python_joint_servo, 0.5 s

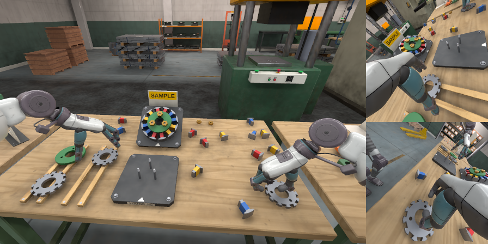R joints 78 61 -49 107 101 -77 -55, 626 -265 16, 0 -3 -100, -3 100 -3, 27, tips 24 25 133, 25 91 136, 8 54 93. L joints 106 72 -78 101 101 -55 -26, 719 371 77, 0 0 -100, -64 76 0, 119, tips 22 14 152, 30 -130 154, 6 -130 154. Torso joints 397. Base. Head 4 32. Camera 238 6 519, 85 6 -53, 7 -100 0
right.servo_j([1.357, 1.066, -0.856, 1.875, 1.763, -1.340, -0.960])
right.gripper.move(0.027)
right.move_thumb(0.024, 0.025, 0.133)
right.move_index(0.025, 0.091, 0.136)
right.move_middle(0.008, 0.054, 0.093)
left.servo_j([1.849, 1.255, -1.368, 1.764, 1.763, -0.959, -0.455])
left.gripper.move(0.119)
left.move_thumb(0.022, 0.014, 0.152)
left.move_index(0.030, -0.130, 0.154)
left.move_middle(0.006, -0.130, 0.154)
torso.move(0.397)
base.move(0.000, 0.000, 0.000)
head.move(0.068, 0.557)

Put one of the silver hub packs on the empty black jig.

right.servo_j([1.328, 1.064, -0.859, 1.864, 1.756, -1.316, -0.985])
right.move_thumb(0.024, 0.025, 0.134)
right.move_index(0.024, 0.091, 0.135)
left.servo_j([1.849, 1.254, -1.368, 1.764, 1.762, -0.959, -0.454])
